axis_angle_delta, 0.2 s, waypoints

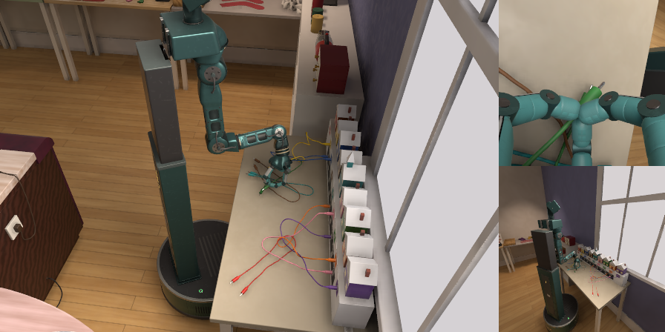R 282 -126 53, -51 -20 -84, -69 67 27, 2, tips 0 -10 137, 5 3 134, -10 6 137. Base. Camera -235 -1268 1309, 26 69 -67, 94 -33 2

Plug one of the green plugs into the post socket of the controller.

position: 0.2 -1.4 4.2; rotation: -0.03 0.03 -1.00 13.5; gripper: 0.0; thumb: 0.0 0.8 -0.6; index: -0.7 -0.4 -0.5; middle: 1.1 -0.6 -0.8
base: 0.0 0.0 0.0
